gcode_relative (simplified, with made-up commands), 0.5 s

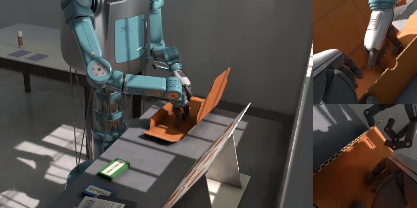R 456 -49 -1, 11 2 -99, -17 99 0, 25, tips 17 18 106, 17 74 107, 6 43 74. L 386 39 47, 11 -21 -97, -97 17 -14, 26, tips 19 -18 106, 16 -75 107, 7 -44 74. Base. Camera 1202 -1305 763, -52 74 -42, 80 59 5

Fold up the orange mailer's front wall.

T1 G91 G1 X0.0 Y0.0 Z0.0 A0.0 B0.0 C0.0 S28.8
T1 M100 (index) 0.0 2.8 0.6
T2 G91 G1 X23.9 Y11.6 Z-12.4 A-2.3 B3.6 C5.7 S24.8
T2 M100 (thumb) -1.1 0.0 -0.3
